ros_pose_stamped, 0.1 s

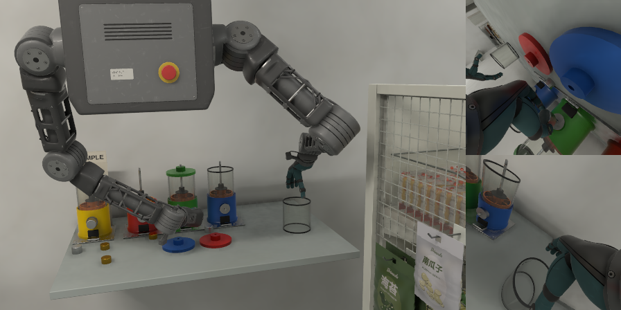R 378 -493 146, 0 0 -100, 100 9 0, 96, tips 15 -22 118, 21 116 119, 4 117 120, -13 116 116. L 383 -86 85, 98 20 -7, -18 94 28, 16, tips 16 -26 124, 16 -68 125, 6 -45 63, -10 -43 56. Base. Camera -1067 -79 572, 97 -12 -19, -13 -99 -3
right_pose: {position: {x: 0.3781, y: -0.4931, z: 0.1455}, orientation: {x: 0.676, y: 0.737, z: 0.001, w: 0.002}}
right_gripper: {position: 0.0960}
right_thumb: {thumb_x: 0.0149, thumb_y: -0.0220, thumb_z: 0.1178}
right_index: {index_x: 0.0210, index_y: 0.1156, index_z: 0.1186}
right_middle: {middle_x: 0.0037, middle_y: 0.1166, middle_z: 0.1198}
right_ring: {ring_x: -0.0128, ring_y: 0.1165, ring_z: 0.1160}
left_pose: {position: {x: 0.3833, y: -0.0860, z: 0.0850}, orientation: {x: 0.030, y: 0.732, z: 0.167, w: 0.660}}
left_gripper: {position: 0.0157}
left_thumb: {thumb_x: 0.0164, thumb_y: -0.0259, thumb_z: 0.1241}
left_index: {index_x: 0.0161, index_y: -0.0682, index_z: 0.1253}
left_middle: {middle_x: 0.0064, middle_y: -0.0450, middle_z: 0.0626}
left_ring: {ring_x: -0.0099, ring_y: -0.0427, ring_z: 0.0559}
base: {forward: 0.0000, left: 0.0000, turn_left: 0.000}

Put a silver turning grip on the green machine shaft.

right_pose: {position: {x: 0.3784, y: -0.4922, z: 0.1454}, orientation: {x: 0.676, y: 0.737, z: 0.000, w: 0.001}}
right_thumb: {thumb_x: 0.0149, thumb_y: -0.0219, thumb_z: 0.1178}
right_index: {index_x: 0.0209, index_y: 0.1157, index_z: 0.1186}
right_ring: {ring_x: -0.0128, ring_y: 0.1167, ring_z: 0.1159}
left_pose: {position: {x: 0.3999, y: -0.0866, z: 0.0759}, orientation: {x: 0.115, y: 0.701, z: 0.174, w: 0.683}}
left_gripper: {position: 0.0009}
left_thumb: {thumb_x: 0.0181, thumb_y: -0.0456, thumb_z: 0.1181}
left_index: {index_x: 0.0184, index_y: -0.0481, index_z: 0.1192}
left_middle: {middle_x: 0.0064, middle_y: -0.0450, middle_z: 0.0625}
left_ring: {ring_x: -0.0099, ring_y: -0.0423, ring_z: 0.0562}
base: {forward: 0.0001, left: 0.0000, turn_left: 0.000}
